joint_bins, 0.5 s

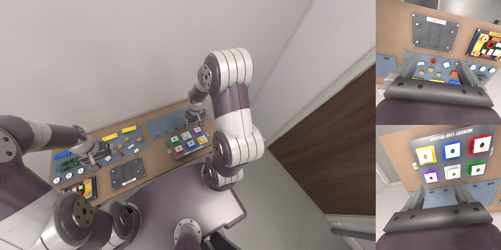R joints 10 5 31 115 0 29 -10, 355 -240 128, 1 0 -100, 0 100 0, 70. L joints 6 6 13 129 0 31 -6, 332 219 164, 0 0 -100, 0 100 0, 94. Torso joints 701. Base. Camera 5 -30 744, 49 -24 -84, -43 -90 0

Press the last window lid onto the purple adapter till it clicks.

124 124 125 130 127 133 131 190 128 128 128 128 128 128 128 255 128 128 128 128
